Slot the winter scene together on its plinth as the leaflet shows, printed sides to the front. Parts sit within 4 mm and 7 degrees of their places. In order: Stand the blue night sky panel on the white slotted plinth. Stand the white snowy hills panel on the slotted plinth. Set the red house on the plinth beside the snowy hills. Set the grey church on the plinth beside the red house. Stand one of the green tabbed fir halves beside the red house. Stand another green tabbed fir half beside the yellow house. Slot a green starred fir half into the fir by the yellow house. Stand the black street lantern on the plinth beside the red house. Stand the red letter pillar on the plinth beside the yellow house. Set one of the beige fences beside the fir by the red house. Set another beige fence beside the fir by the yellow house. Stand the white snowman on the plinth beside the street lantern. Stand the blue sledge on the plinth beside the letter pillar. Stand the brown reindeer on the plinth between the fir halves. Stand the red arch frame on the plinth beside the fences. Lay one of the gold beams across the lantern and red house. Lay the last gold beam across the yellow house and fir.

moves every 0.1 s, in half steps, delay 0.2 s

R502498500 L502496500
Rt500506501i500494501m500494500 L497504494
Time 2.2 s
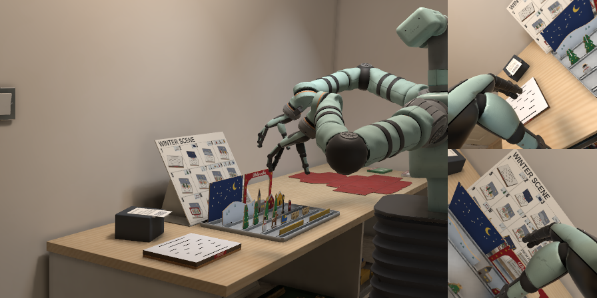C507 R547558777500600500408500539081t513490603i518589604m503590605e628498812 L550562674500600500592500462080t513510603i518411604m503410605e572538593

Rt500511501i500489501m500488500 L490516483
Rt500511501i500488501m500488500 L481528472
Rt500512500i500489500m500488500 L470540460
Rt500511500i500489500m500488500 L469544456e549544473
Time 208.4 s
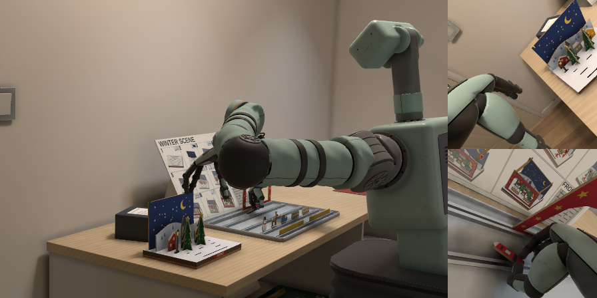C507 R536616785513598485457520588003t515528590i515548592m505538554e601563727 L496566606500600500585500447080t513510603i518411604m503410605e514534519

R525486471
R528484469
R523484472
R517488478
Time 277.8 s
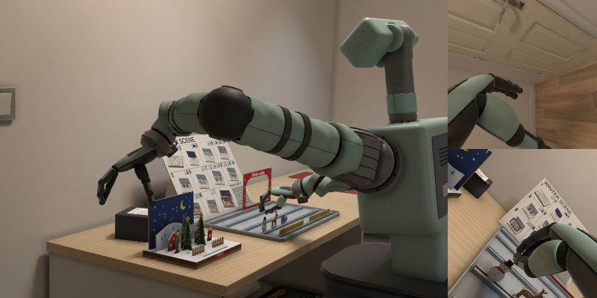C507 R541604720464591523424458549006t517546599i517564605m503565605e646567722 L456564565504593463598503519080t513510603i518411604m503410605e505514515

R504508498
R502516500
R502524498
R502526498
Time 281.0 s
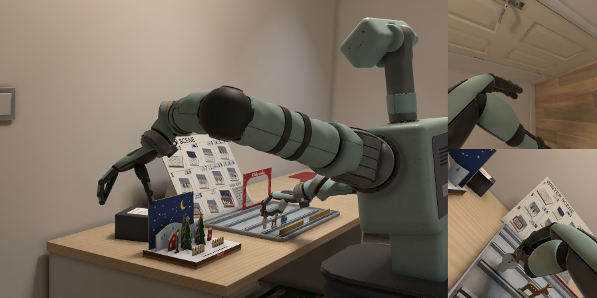C507 R542606720464591522423458548000t519552594i518563605m503561605e647569721 L456564565504593463598503519080t513510603i518411604m503410605e505514515

R500496498t500504498i500497500
R497484494t499500501i499496501
R491472487t499496502i498496500e483490508
R476468467t498493504i497495500
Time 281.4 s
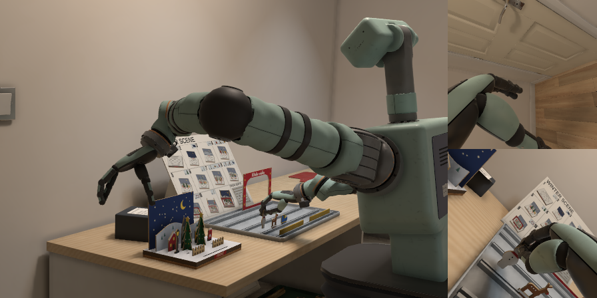C507 R542606720464591522423458548000t518556593i519565605m503561605e647568721 L456564565504593463598503519080t513510603i518411604m503410605e505514515

R458470445t498491504i497493499
R447474432t498491504i498493499
R442476425t499495502i500496499
R440476423500498500500e404540473
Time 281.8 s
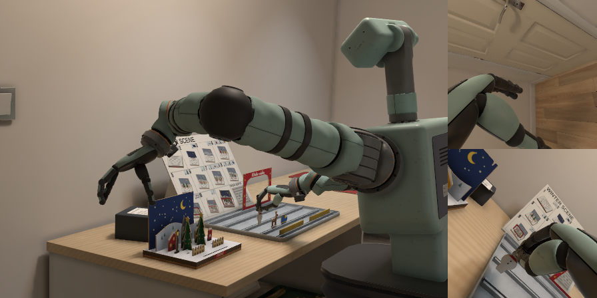C507 R536601713464591523424458549000t517550597i516561606m503561605e639571721 L456563565504593463598503519080t513510603i518411604m503410605e505514515

R440476423e403532469
R440476423502498500500e402530459
R442476423e405526453
R442476423e407518447
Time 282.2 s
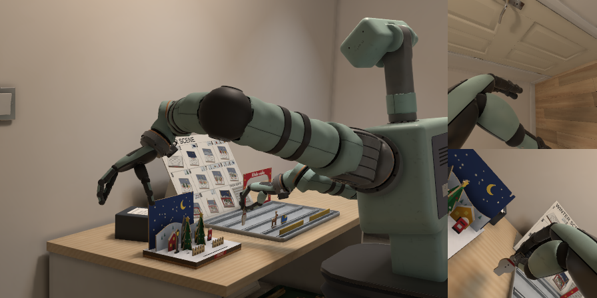C507 R521596694464591522423458548002t516545599i516558605m503561605e613583712 L456564565504593463598503519080t513510603i518411604m503410605e505514515

R442476423e410510443
R442476423500498500500e414502442
R442476423e418496438
R442478423e425490437
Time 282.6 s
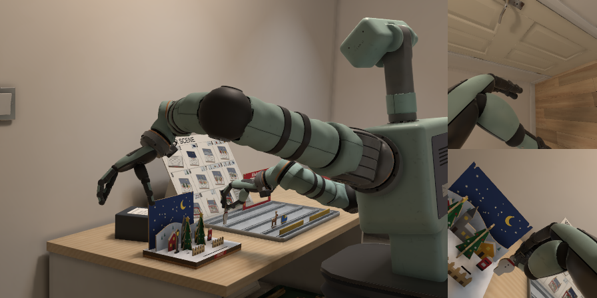C507 R507591677465591523423458547002t516545599i516558605m503561605e594585700 L456564565504593463598503519080t513510603i518411604m503410605e505514515

R442484425e431484438
R447492432e442482445
R456502441e453482452
R469520456500498500500
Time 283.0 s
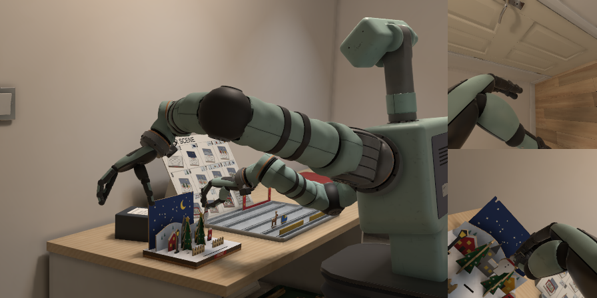C507 R494588660465591523422458547002t516545599i516558605m503561605e578583686 L456564564504593463598503519080t513510603i518411604m503410605e505513515

R481538474
R493552489
R500560498500500502500
R502552500e507508505
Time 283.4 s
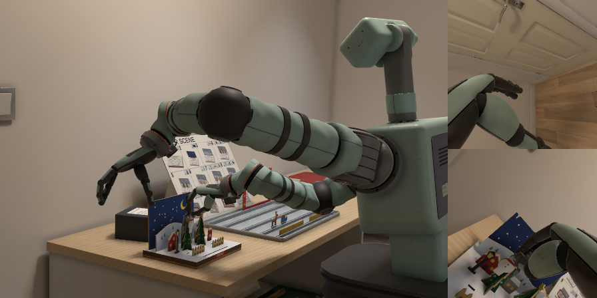C507 R487594651465591523422458546002t516545599i516558605m503561605e575583680 L456564564504593463598503519080t513510603i518411604m503410605e505513515

R504536500e503502506
R504518502e504500502
R502504502e502500500
hold
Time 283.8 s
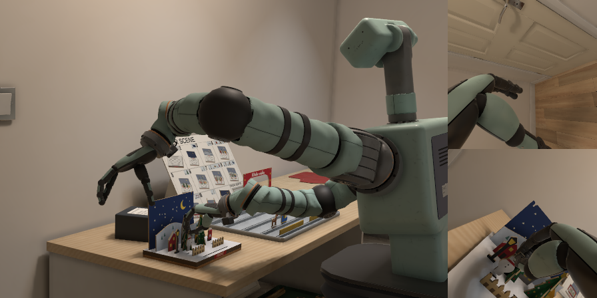C507 R487605651465591524422458546002t516545599i516558605m503561605e576584680 L456564564504593463598503519080t513510603i518411604m503410605e505513515

hold
hold
hold
R504496500
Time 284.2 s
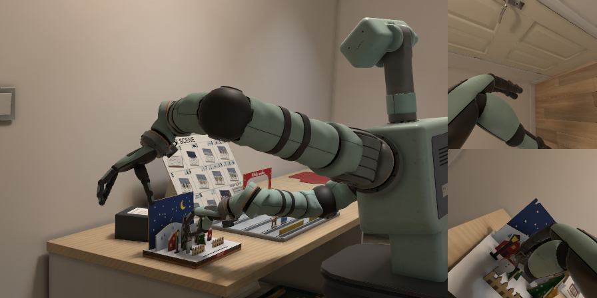C507 R487605651465591523422458546002t516545599i516558605m503561605e576584680 L456564564504593463598503519080t513510603i518411604m503410605e505514515

hold
R504496502
hold
hold
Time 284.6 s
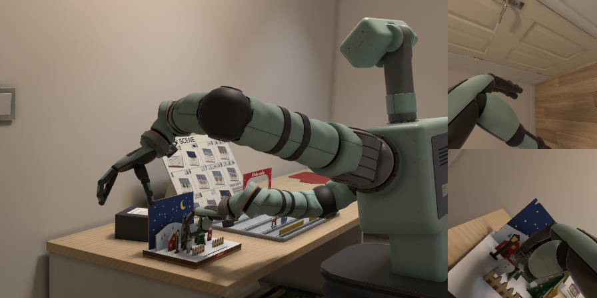C507 R487605651465591523422458546002t516545599i516558605m503561605e577584681 L456564564504593463598503519080t513510603i518411604m503410605e505514515

hold
R502494500
R502494498498502498500
R500494498498504496500
